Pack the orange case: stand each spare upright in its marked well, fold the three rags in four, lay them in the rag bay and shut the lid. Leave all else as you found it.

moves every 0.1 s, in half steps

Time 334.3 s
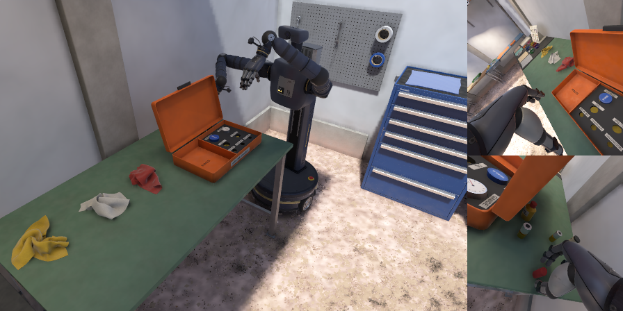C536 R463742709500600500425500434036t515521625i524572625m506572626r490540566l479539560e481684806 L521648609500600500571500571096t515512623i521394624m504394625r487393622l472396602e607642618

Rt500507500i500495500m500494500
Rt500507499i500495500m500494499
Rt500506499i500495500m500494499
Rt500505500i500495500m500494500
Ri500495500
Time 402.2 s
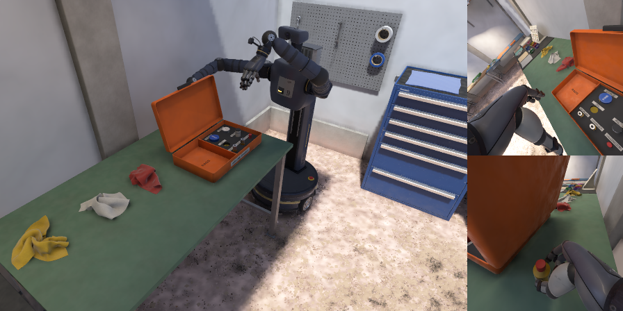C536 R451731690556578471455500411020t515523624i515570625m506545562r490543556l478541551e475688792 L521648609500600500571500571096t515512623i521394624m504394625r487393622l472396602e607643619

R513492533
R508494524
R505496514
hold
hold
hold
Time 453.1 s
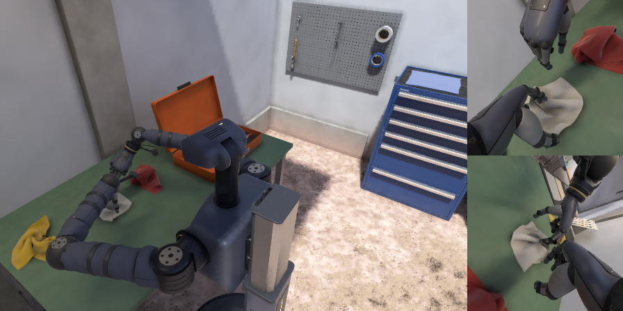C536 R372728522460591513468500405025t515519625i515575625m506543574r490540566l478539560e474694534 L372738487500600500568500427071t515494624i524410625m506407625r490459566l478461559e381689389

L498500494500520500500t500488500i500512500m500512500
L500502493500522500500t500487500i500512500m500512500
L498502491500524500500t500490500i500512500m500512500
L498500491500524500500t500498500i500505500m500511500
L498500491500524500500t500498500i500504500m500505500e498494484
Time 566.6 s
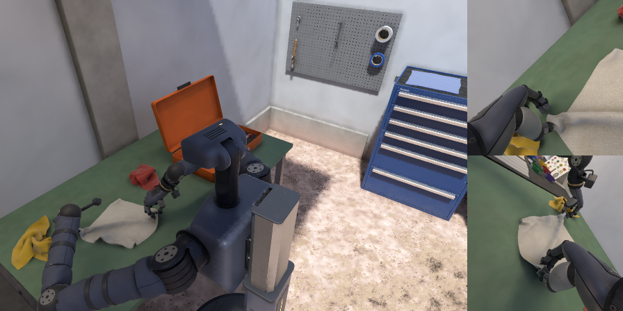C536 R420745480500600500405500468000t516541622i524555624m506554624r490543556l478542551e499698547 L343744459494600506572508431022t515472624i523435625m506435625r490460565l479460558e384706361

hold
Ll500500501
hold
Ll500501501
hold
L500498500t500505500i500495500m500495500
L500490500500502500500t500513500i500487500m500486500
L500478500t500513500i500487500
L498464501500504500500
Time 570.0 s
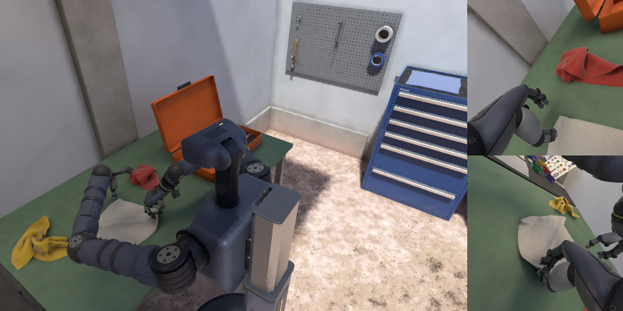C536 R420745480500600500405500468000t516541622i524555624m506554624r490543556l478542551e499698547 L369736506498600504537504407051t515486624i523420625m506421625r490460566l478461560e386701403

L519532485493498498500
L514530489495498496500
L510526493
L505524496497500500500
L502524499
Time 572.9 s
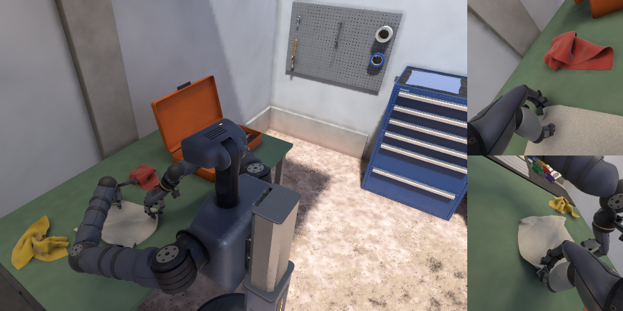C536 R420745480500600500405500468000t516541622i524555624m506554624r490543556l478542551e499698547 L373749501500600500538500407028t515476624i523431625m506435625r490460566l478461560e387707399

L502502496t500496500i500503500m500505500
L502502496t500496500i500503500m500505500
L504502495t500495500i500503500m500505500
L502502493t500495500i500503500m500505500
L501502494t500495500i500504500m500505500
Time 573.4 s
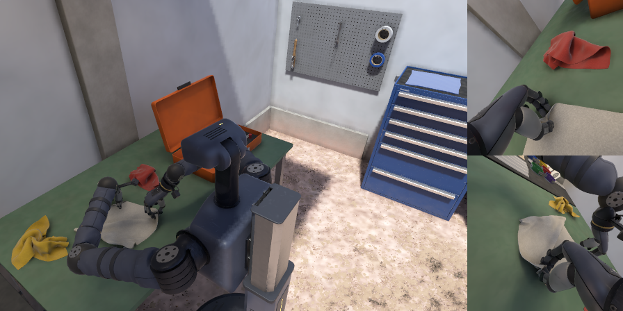C536 R420745480500600500405500468000t516541622i524555624m506554624r490543556l478542551e499698547 L374749500500600500538500407015t515470624i523436625m506443625r490460566l478461560e386708397

L501500494t500495500m500505500
L502500496t500495500i500504500m500505500
L502500496t500495500i500504501m500506500
Lt500495500m500506500
Lt500495500i500505500
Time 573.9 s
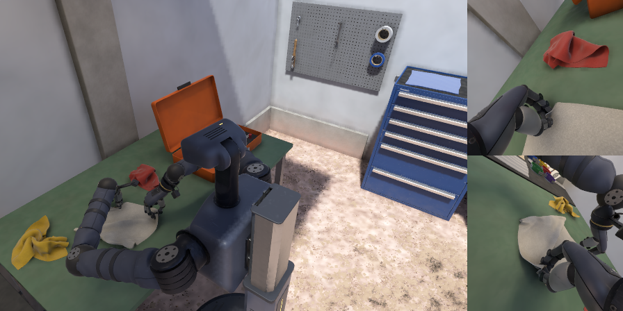C536 R420745480500600500405500468000t516541622i524555624m506554624r490543556l478542551e499698547 L374748499500600500538500407003t515464625i524441626m507450626r490460566l478461560e386708396

Lt500494499i500507499
Lt500492499i500507499
Lt500496499i500506500
Li500505499
Lt500494498m500504498
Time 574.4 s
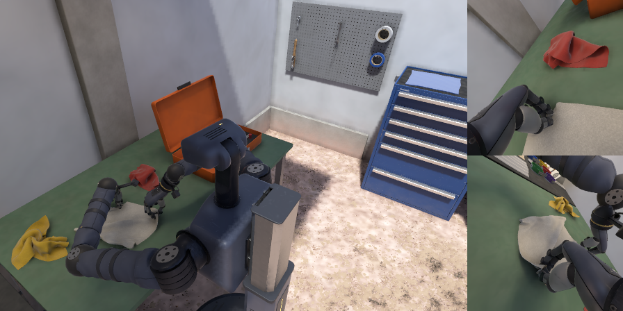C536 R420745480500600500405500468000t516541622i524555624m506554624r490543556l478542551e499698547 L374748499500600500538500407000t515464626i524450625m507450627r490460566l478461560e386708396

Lt500489497i499502499m499506497r500499499l501500499
Lt501484495i498504498m499508496r500500497l501500497
Lt501484495
L500496500r500500497l501500497
L500492500r500500497l501499497
R499498498 L500488500502500499500r500500497
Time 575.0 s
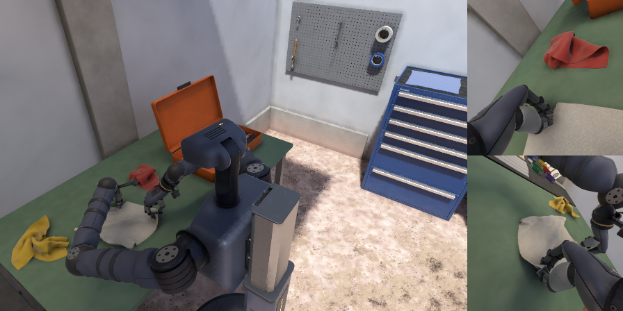C536 R420745480500600500405500468000t516541622i524555624m506554624r490543556l478542551e499698547 L374748499500600500538500407000t516463625i523450625m508450627r491460562l479461556e386707396

R499496498 L500484500r500500497l500500498
R499492498500498503500 L499478498502502499500r500500497l500500498
R498488497 L497474500504504499500l500500498
R495480496498494504500 L496462498506508498500r499499498l500499498
R492472493496492508500e502486503 L496450498509510495500e492480486
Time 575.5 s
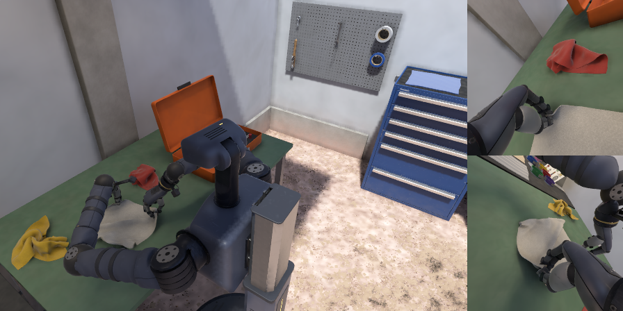C536 R420742479498600499406498466000t516541622i524555624m506553624r490543556l478542551e499697547 L374741499501600503535502406000t516463625i523450625m508450627r490460558l479460552e385706395

R490466493496490511500 L495440496512512496500r500499499l500499499
R491464492497490510500 L495438496514514495500r500499499l500499499
R490456493496492508500 L493436498512512496500
R491450495496492508500 L494438499509510498500r500499499
R492444496496494505500 L496438501507510500500r500499499
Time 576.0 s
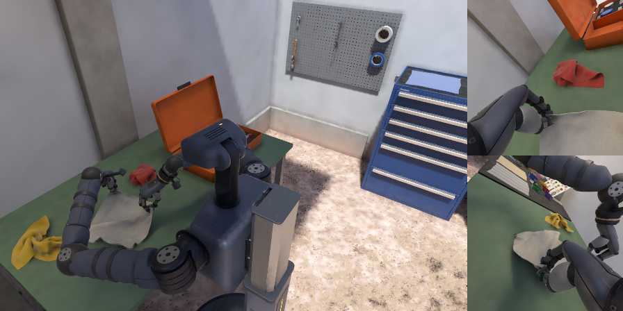C536 R417731477490599495410489459000t516541622i524555624m506553624r490543556l478542551e500693548 L373725499505599513525511404000t516463625i523450625m508450627r490459557l478459551e383700392

R493438498496496505500 L497436502504508499500r500499499
R495436496498496504500 L497436502504506499500r499498499
R494438499498496504500 L497436502506506501500
R494438499498494504500e498468501 L496438501506506501500
R493438498498494504500 L496436501506508501500
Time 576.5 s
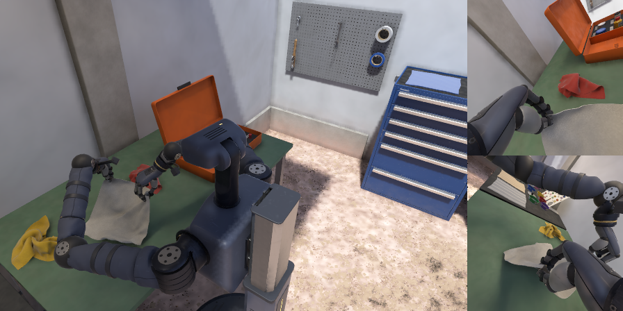C536 R415714477486599493412484455000t516541622i524555624m506553624r490543556l478542551e499686548 L371708499506598518518516403000t516463625i523450625m508450627r490457556l478459551e383694394

R493436498496496505500 L496436501504508502500
R495438496496496505500 L494436502504506502500
R494436499498496504500 L497436502504506499500
R494436499498496504500 L497436502504506499500
R493438498498496504500 L496436501506506501500
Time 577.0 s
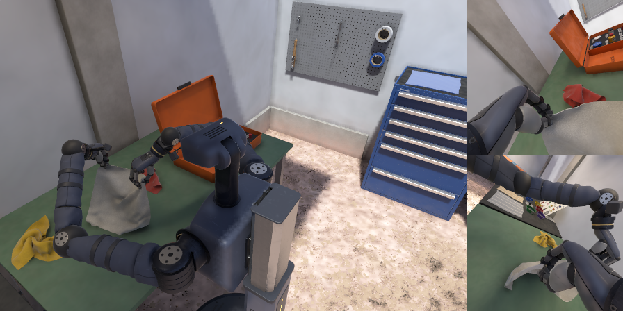C536 R413697476482598490415480452000t516541622i524555624m506553624r490543556l478542551e497679547 L370691500507597521512520403000t516463625i523450625m508450627r490457556l478459551e383685398

R493438498498496504500 L497436502506508501500e505464514
R493440498498496504500e494474495 L497440502506508501500e505462514
R496444498498496504500e496472495 L497444502504506502500
R496452498498496504500 L497450502504504502500
R496462498498496504500 L498460501503504500500
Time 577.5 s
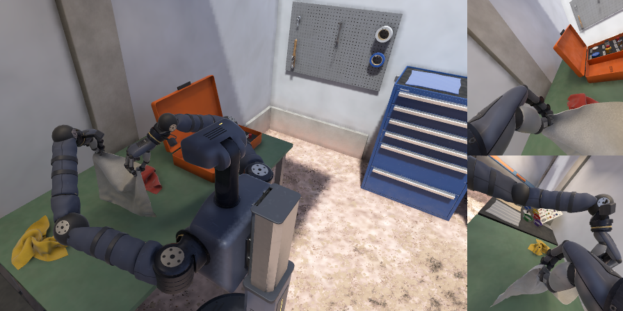C536 R411682476479597487417476449000t516541622i524555624m506553624r490543556l478542551e495673545 L369675501507597525506525403000t516463625i523450625m508450627r490457556l478459551e385677401

R497472500 L497472500
R497482500 L497482500503502500500
R499490498 L500490500
hold
hold
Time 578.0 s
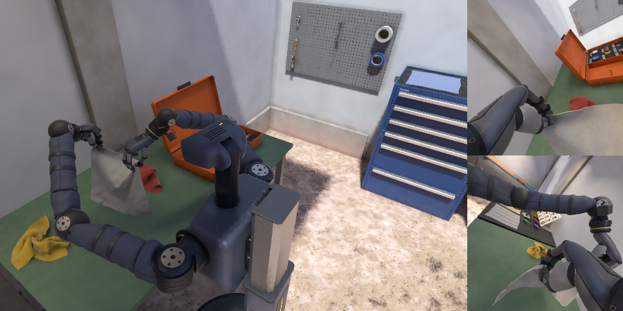C536 R411678475478597487418474449000t516541622i524555624m506553624r490543556l478542551e494671544 L369671501508596527504526404000t516463625i523450625m508450627r490457556l478459551e385674402

hold
hold
hold
hold
hold
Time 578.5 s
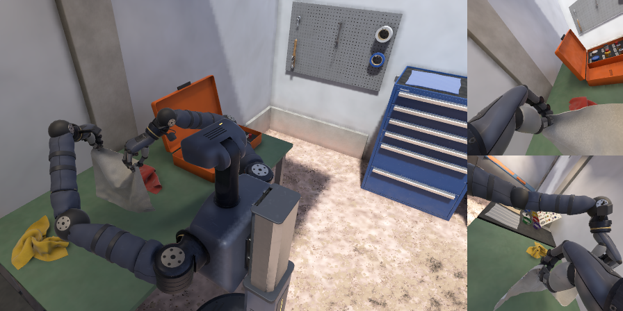C536 R411678476478597487418474449000t516541622i524555624m506553624r490543556l478542551e494671544 L369671501508596527504526404000t516463625i523450625m508450627r490457556l478459551e385674402

hold
hold
hold
hold
hold
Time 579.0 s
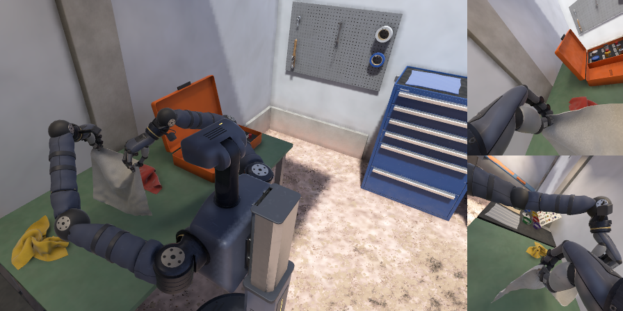C536 R411678476478597487418474449000t516541622i524555624m506553624r490543556l478542551e494671544 L369671501508596527504526404000t516463625i523450625m508450627r490457556l478459551e385674402

hold
hold
hold
hold
hold
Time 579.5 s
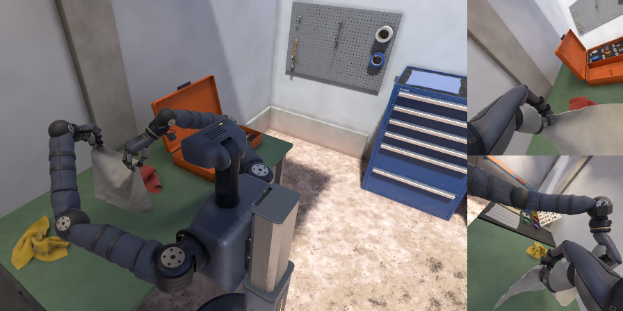C536 R411678476478597487418474449000t516541622i524555624m506553624r490543556l478542551e494671544 L369671501508596527504526404000t516463625i523450625m508450627r490457556l478459551e385674402

hold
hold
hold
hold
hold
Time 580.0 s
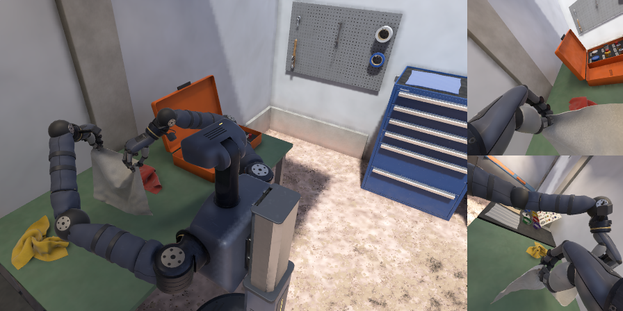C536 R411678476478597487418474449000t516541622i524555624m506553624r490543556l478542551e494671544 L369671501508596527504526404000t516463625i523450625m508450627r490457556l478459551e385674402

hold
hold
hold
hold
hold
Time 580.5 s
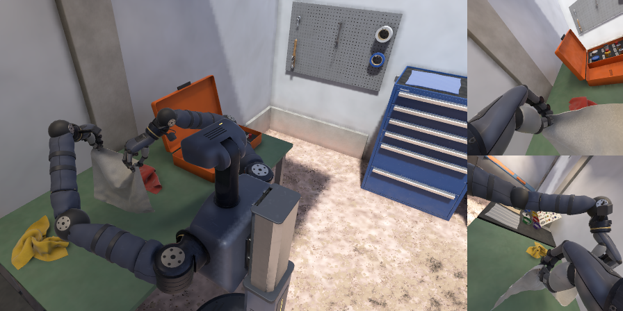C536 R411678476478597487418474449000t516541622i524555624m506553624r490543556l478542551e494671544 L369671501508596527504526404000t516463625i523450625m508450627r490457556l478459551e385674402

hold
hold
hold
hold
hold
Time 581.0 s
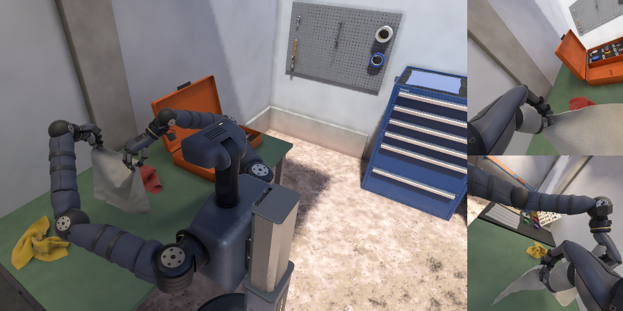C536 R411678476478597487418474449000t516541622i524555624m506553624r490543556l478542551e494671544 L369671501508596527504526404000t516463625i523450625m508450627r490457556l478459551e385674402

hold
hold
hold
hold
hold
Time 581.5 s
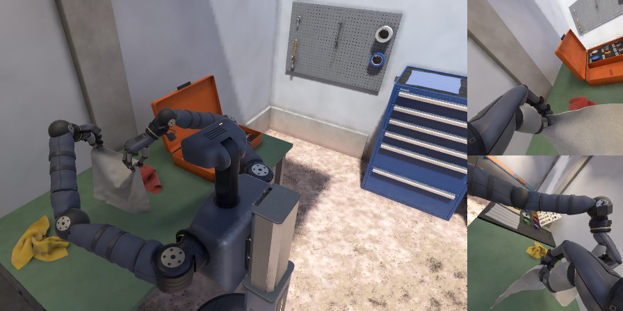C536 R411678476478597487418474449000t516541622i524555624m506553624r490543556l478542551e494671544 L369671501508596527504526404000t516463625i523450625m508450627r490457556l478459551e385674402

hold
hold
hold
hold
hold
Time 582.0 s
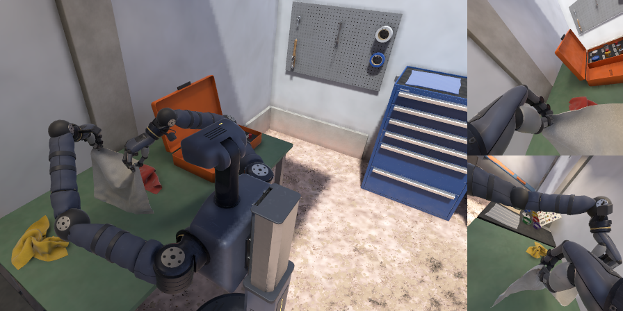C536 R411678476478597487418474449000t516541622i524555624m506553624r490543556l478542551e494671544 L369671501508596527504526404000t516463625i523450625m508450627r490457556l478459551e385674402

hold
hold
R500510500 L500510500
R500520500 L500522500
R499534498 L500534500
R498544494500500497500 L500542500
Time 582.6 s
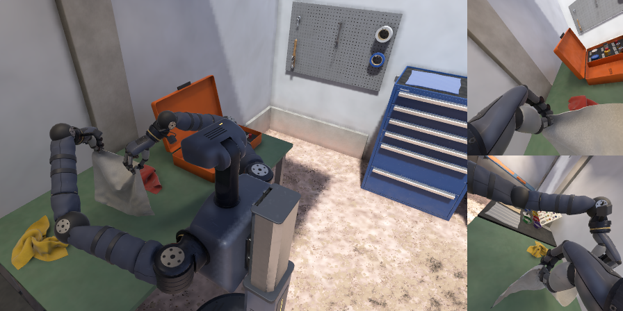C536 R411682476478597487418474449000t516541622i524555624m506553624r490543556l478542551e494674545 L369675501508596527504526404000t516463625i523450625m508450627r490457556l478459551e385677401

R494546489 L496546495497500500500
R491544485 L491544489
R486542478502498499500 L488542481
R482540473 L485538477497500500500
R480534470502500499500e473504488 L481534472
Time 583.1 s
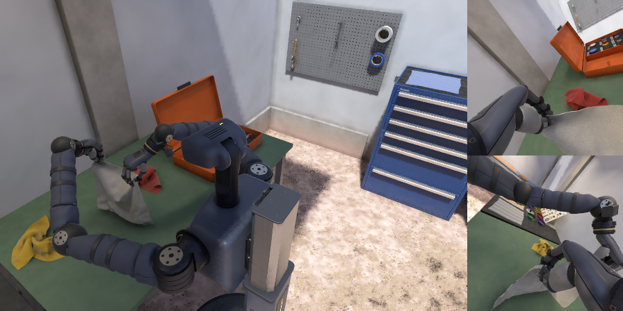C536 R408694471480597487418476448000t516541622i524555624m506553623r490543556l478542551e490678544 L367686498508597525504524403000t516463625i523450625m508450627r490457556l478459551e383685397

R480532467e472502486 L480534470
R477530467502502499500e467502483 L480530467500498500500
R476528465e467504483 L479528466
R478526464502500499500 L476526465497498500500
R478526464 L476526465497498500500
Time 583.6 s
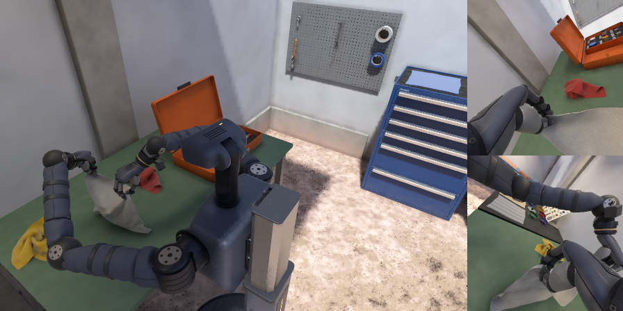C536 R402702462482598489417478448000t516541622i524555624m506553623r490543556l478542551e482679540 L361695489508597524506523403000t516463625i523450625m508450627r490457556l478459551e381690389

R476526465500500497500 L478526464498496501500
R476526465 L478526464e496512465
R478526464 L476526463499498498500e497510467
R478526464502500499500 L476526465499498498500e500514470
R478526464 L479526466e500512470
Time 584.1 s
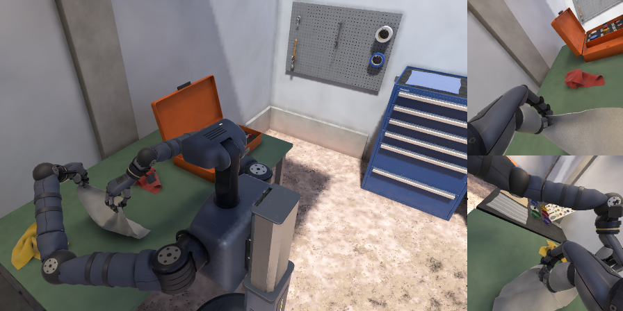C536 R395709453484598489417480448000t516541622i524555624m506553623r490543556l478542551e472681533 L355702479507597523508522403000t516463625i523450625m508450627r490457556l478459551e381694380

R476526465 L478526464498496501500e500512470
R478528464500500500500 L476526463
R476526465502500499500 L476528465497498500500
R476526465 L476526465499498498500
R477528467 L478528469499496498500
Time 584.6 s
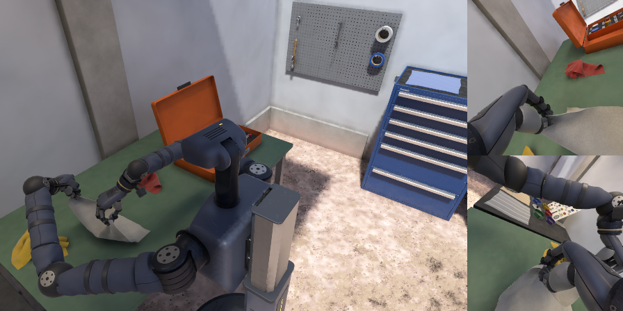C536 R389716443485598490417482448000t516541622i524555624m506553623r490543556l478542551e464684525 L348709470507597522511521403000t516463625i523450625m508450627r490457556l478459551e381698372

R486532478500500500500 L486530478
R495532491 L497534492498498501500
R510530513500500500500 L510532513
R521528527 L519528528
R523524533e528506529 L522524531
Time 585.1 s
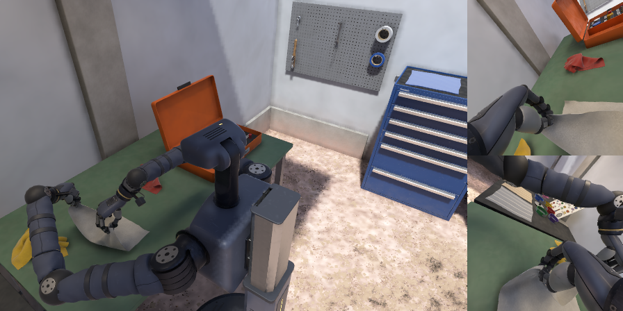C536 R389724443485598490417482448000t516541622i524555624m506553623r490543556l478542551e464689525 L348717470506598521513520403000t516463625i523450625m508450627r490457556l478459551e382702371

R519520528e523502523 L519518528
R513514520e518506517 L515514519e500502507
R508508514 L510510513
R505502506
hold
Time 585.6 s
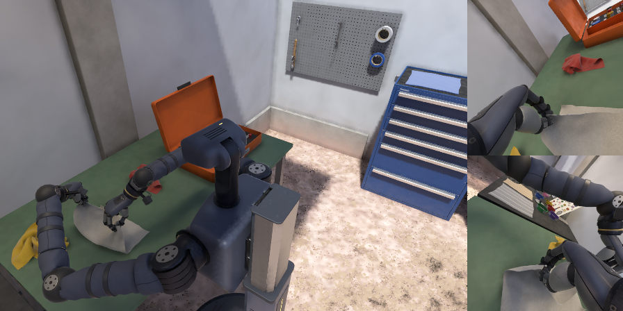C536 R392728448485598490417482448000t516541622i524555624m506553623r490543556l478542551e468690530 L351721475506598521512520403000t516463625i523450625m508450627r490457556l478459551e382703373

hold
hold
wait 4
R502506503502502499500 L503506508497498500500
R506512508502502496500 L507514512496496501500
R510516513504504495500 L510524520494494502500
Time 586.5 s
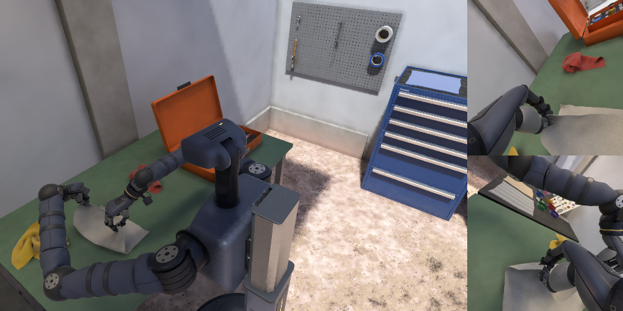C536 R393729449487599492416484448000t516541622i524555624m506553623r490543556l478542551e468690530 L352723476505598519514518403000t516463625i523450625m508450627r490457556l478459551e382703374

R511518517505506494500 L513528523493490500500
R511520517505506494500 L514530525490490500500
R511522517504504492500 L514530525491490502500
R511522514502504493500 L511530524491492502500
R511520514504504495500 L511530521491492502500
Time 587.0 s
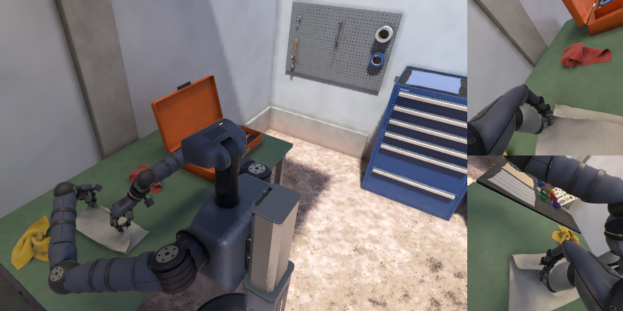C536 R396735453492600495413491452000t516541622i524555624m506553623r490543556l478542551e470691531 L355731482504599511523510403000t516463625i523450625m508450627r490457556l478459551e382704379

R509518511504504495500 L509526518494494502500
R505516509502504496500 L507524512496496501500
R502518506 L505524509496496501500
R504518505502502499500 L505526509495498504500
R505518504502502499500 L505526509495498504500
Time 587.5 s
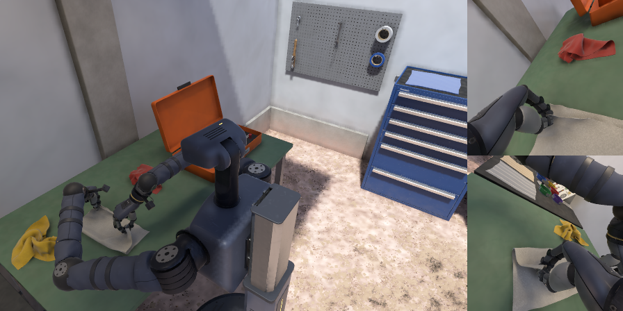C536 R397740456495600497411494454000t516541622i524555624m506553623r490543556l478542551e471693532 L357738485501600507526506404000t516463625i523450625m508450627r490457556l478459551e383706383

R504518505502502499500 L505524509497498502500
R504518505500502497500 L503524508497498502500
R504516505500502497500 L503524508497498502500
R502514503502502499500 L503522508497498502500
R501510502502502499500 L504516505
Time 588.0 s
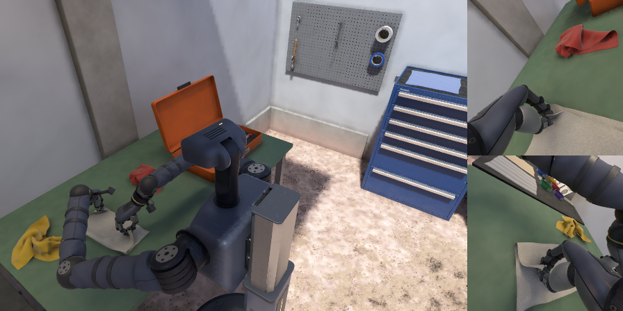C536 R398744457497600499410496456000t516541622i524555624m506553623r490543556l478542551e472695532 L358744487499600504527504404000t516463625i523450625m508450627r490457556l478459551e384708386

R501506502 L502508503
hold
hold
hold
R502500503 L501500502
R506500508 L502500503
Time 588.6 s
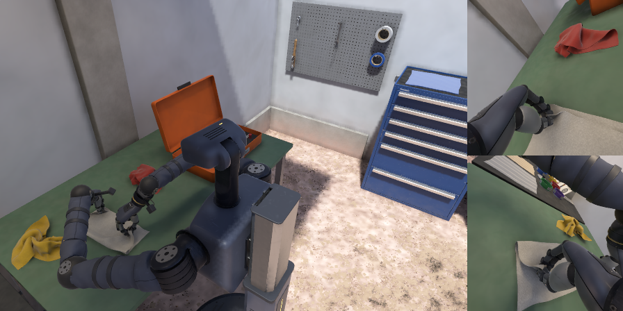C536 R399745457497600499410497456000t516541622i524555624m506553623r490543556l478542551e472696532 L358745488499600504527504404000t516463625i523450625m508450627r490457556l478459551e384709386

R509500511 L504500505
R509500511 L505498506
R507500510 L502498506
R506500508 L501500504
hold
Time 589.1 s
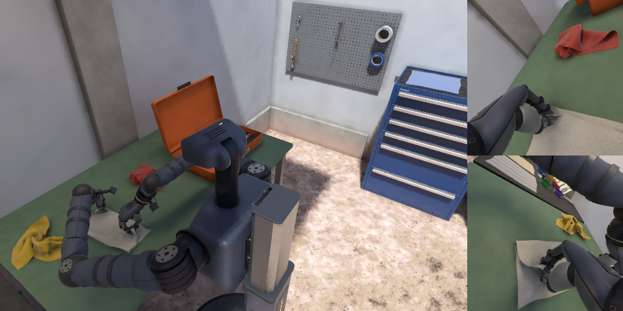C536 R400745460497600499410497456000t516541622i524555624m506553623r490543556l478542551e474696534 L359745489499600504527504404000t516463625i523450625m508450627r490457556l478459551e384709388

R501500502
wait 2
R502500503t500501500i500501500m501501500r500500501 L501500502t500488496i499501499m498505496r500501501l500500501
R505500504t500490502i500510501m501511502r500499504l501498503 L501498504t500500498i501490501m499493498r500502503l501502502
Rt499478502i500520501m501522502r500498509l501498506 L499498506t499515499i501480501m499479499r500501505l501502505
R504500502t499475502i500521501m500523501r500499506l501498507 L498498504t500521499i500479500m500476499r500501505l501502507
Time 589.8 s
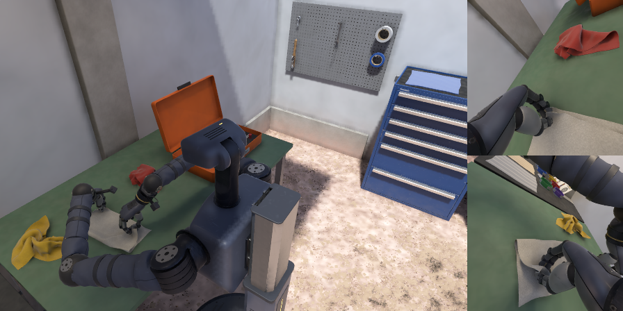C536 R401745461497600499410497456019t515531624i524566625m507565625r490541560l479540554e475696535 L359745490499600504527504404010t515465624i524440626m507441626r490458559l479460553e384709388

R504500502r500500502 L498500504t500518500i500484499
R507500502r500500502l500499502 L499500506r500500502
R507500502r500499503l500500501 Lt500503500i500497500r500500502l500500502
R505500504l500500501 L501500504r500500502
R504500502 L498500504r500500502
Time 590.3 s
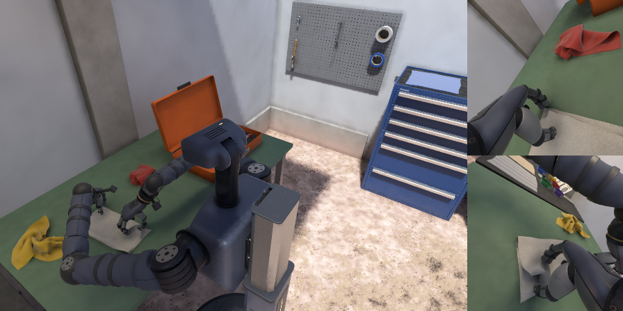C536 R402745461497600499410497456050t515514625i524579626m506580625r490540566l479539559e476696536 L358745491499600504527504404044t515483624i524424625m507424625r490459564l479461559e385708390

R504500502 L498500504
R505500504 L498498504r500501501
R507500502 L499498506r500501501
hold
hold
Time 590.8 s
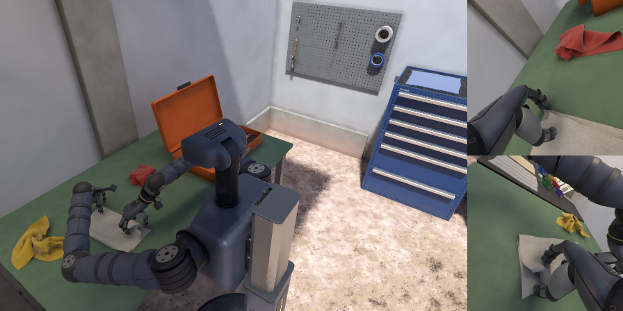C536 R404745462497600499410497456050t515514625i524579626m506580625r490540566l479539559e477696536 L358745492499600504527504404044t515483624i524424625m507424625r490460566l479461560e385708391

hold
R500494500e497486500 L500488500
R500486500e498484501 L500476500
R500478500 L500464497500498500500
R500472500 L500460497500496500500
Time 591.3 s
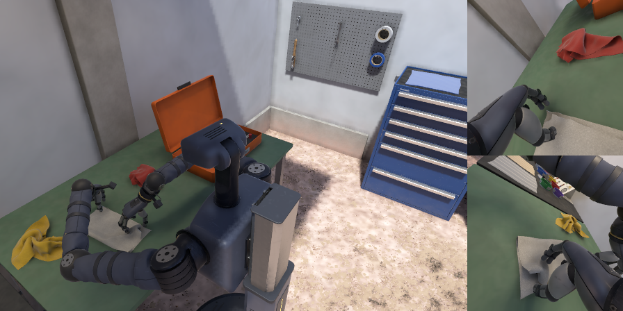C536 R404742462497600499410497456050t515514625i524579626m506580625r490540566l479539559e477693536 L358740492499600504528504404044t515483624i524424625m507424625r490460566l479461560e384706391

R501468502500502500500 L496464495498490501500e493476498
R502468503 L494472492497484500500
R505470506498506501500 L493484488499476498500
R507470512500510503500 L492492486499470498500
R509472518500514503500 L488496484499466498500
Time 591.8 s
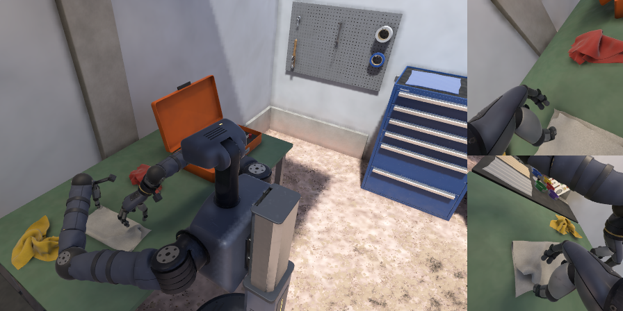C536 R404734463496600498408496460050t515514625i524579626m506580625r490540566l479539559e479690538 L356734490499600503544503410044t515483624i524424625m507424625r490460566l479461560e383702390

R511476521500516503500 L488494484497466500500
R511480521498516504500 L489496483497466500500
R511482521500516503500 L491496485497468500500
R509484518498514501500 L492496486499472498500
R507484515498512501500 L494496489499476498500
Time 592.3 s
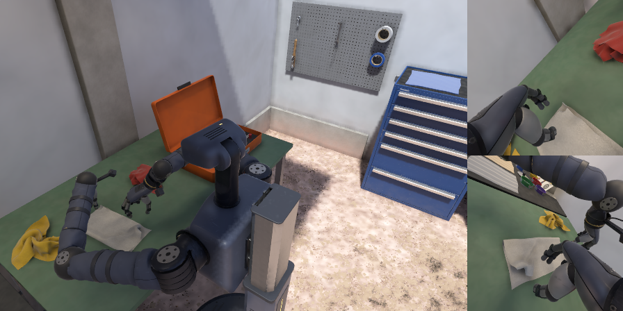C536 R407729469493600498404493474050t515514625i524579626m506580625r490540566l479539559e483688541 L353733485500600501569501428044t515483624i524424625m507424625r490460566l479461560e383701389

R507488512500510503500 L493498490498480501500
R507492510501508502500 L495498494498484501500
R505494506500506500500 L496498495499490498500
R502496503 L498498497500494500500
R501498502500502500500
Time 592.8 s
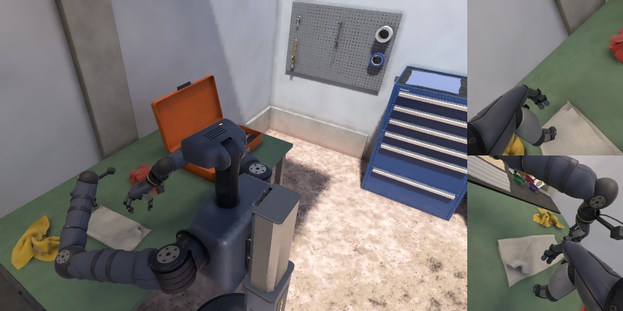C536 R408727471492600498402491480050t515514625i524579626m506580625r490540566l479539559e485687542 L352733484500600500578500437044t515483624i524424625m507424625r490460566l479461560e383701390

hold
hold
R500500500
L500500500499500498500
L499506498499496498500
L496512498499494498500
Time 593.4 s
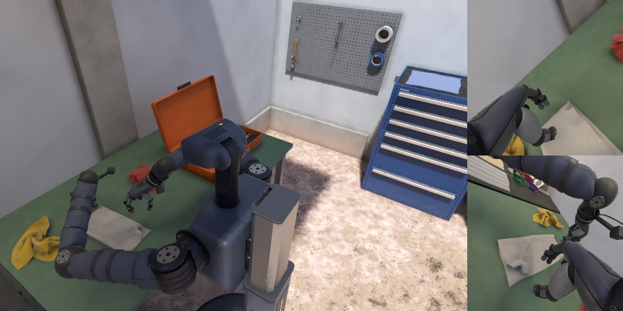C536 R408727471492600498402491481050t515514625i524579626m506580625r490540566l479539559e485687542 L352733483500600499579499438044t515483624i524424625m507424625r490460566l479461560e383701390

L493522498498490497500e501500504
L490526497498486497500
L489528496498484497500
L489528496498486497500
L492528496498490497500
